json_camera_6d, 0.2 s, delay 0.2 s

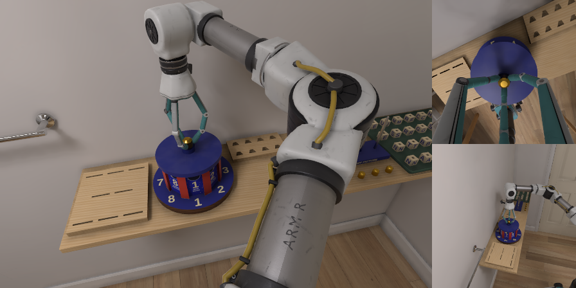R -77 -8 696, 6 77 63, 74 39 -55, 22, tips 0 -17 198, 15 8 199, -15 9 199. Base. Camera 592, -7 -77 -64
{"arm": {"position": [-0.077, -0.008, 0.696], "rotation": [0.668, -0.503, 0.548, 0.741, 0.388, -0.548], "gripper": 0.022, "thumb": [0.000, -0.017, 0.198], "index": [0.015, 0.008, 0.199], "middle": [-0.015, 0.009, 0.199]}, "base": [0.000, 0.000, 0.000]}

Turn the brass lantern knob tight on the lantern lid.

{"arm": {"position": [-0.077, -0.008, 0.695], "rotation": [0.990, 0.030, -0.141, -0.128, 0.636, -0.761], "gripper": 0.007, "thumb": [0.000, -0.003, 0.194], "index": [-0.004, -0.001, 0.192], "middle": [0.003, -0.003, 0.192]}, "base": [0.000, 0.000, 0.000]}
